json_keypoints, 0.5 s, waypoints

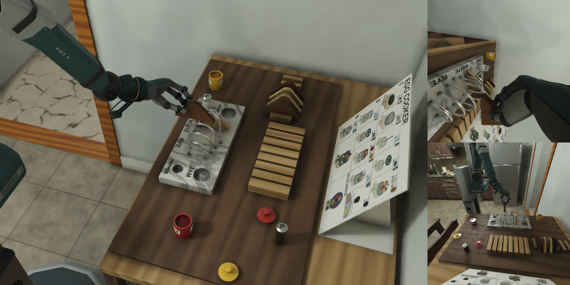R 426 -435 191, 0 -82 -57, 100 0 1, 9, tips 15 34 125, 21 57 125, 4 59 125. Base. Camera -454 -791 1066, 65 20 -73, 29 -96 0
{"arm": {"points": [425.2, -336.5, 259.1, 411.1, -435.3, 191.0, 440.4, -435.4, 191.2], "thumb": [14.5, 33.6, 124.5], "index": [21.4, 57.3, 125.4], "middle": [3.8, 58.6, 125.2]}, "base": [0.0, 0.0, 0.000]}

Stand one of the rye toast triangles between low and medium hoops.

{"arm": {"points": [403.8, -320.7, 215.6, 392.7, -418.2, 145.7, 412.7, -418.5, 145.9], "thumb": [15.4, 39.1, 122.8], "index": [21.1, 53.7, 124.2], "middle": [3.9, 57.8, 124.7]}}
